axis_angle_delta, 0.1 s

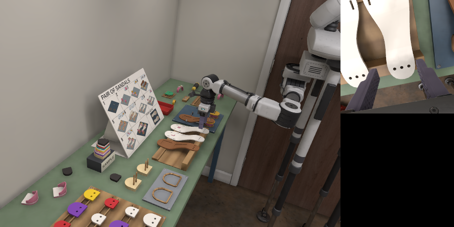R 610 289 83, -1 0 -100, 0 -100 0, 57. Base. Camera 373 1486 761, 29 -83 -47, -92 -38 11

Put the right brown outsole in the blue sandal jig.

position: 0.0 5.4 0.2; rotation: 0.98 -0.19 0.09 0.3
base: 0.0 0.0 0.0
